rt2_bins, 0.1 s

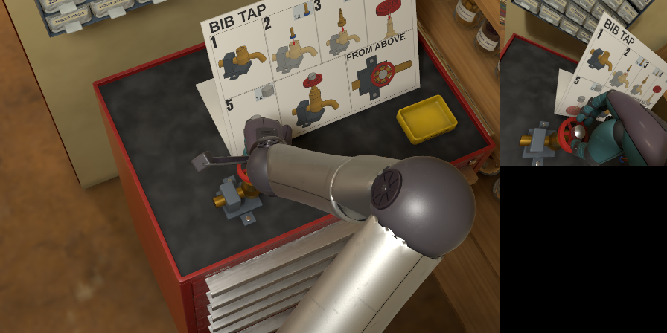R 540 -125 153, 0 1 -100, 98 -18 0, 28, tips 15 25 124, 24 68 125, 6 68 125, -10 40 66, -22 39 59. Base. Camera 1 29 1300, 42 -11 -90, -19 -98 4

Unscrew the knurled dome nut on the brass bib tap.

0 128 128 128 128 128 86 182 128 128 128 128 128 128 128 128 128 128 128 128 128 128 128 128 128 128
